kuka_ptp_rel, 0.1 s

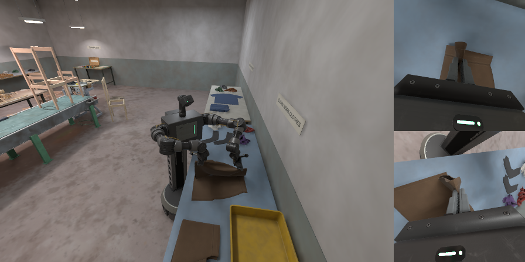R joints 106 13 -105 102 -59 44 -46, 392 -25 249, -51 22 -83, -65 54 54, 4. L joints 104 19 -123 91 -83 -4 33, 582 301 158, 14 43 -89, 81 -57 -14, 9. Torso joints 761. Base. Camera 1279 -638 1180, -72 47 -50, 54 84 2

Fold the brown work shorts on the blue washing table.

R: PTP_REL {A1 0.03, A2 0.09, A3 0.09, A4 0.20, A5 0.01, A6 -0.04, A7 0.14}
R: GRIP(1.4)
L: PTP_REL {A1 0.02, A2 -0.01, A3 0.02, A4 0.06, A5 -0.03, A6 0.00, A7 0.06}
L: GRIP(7.7)
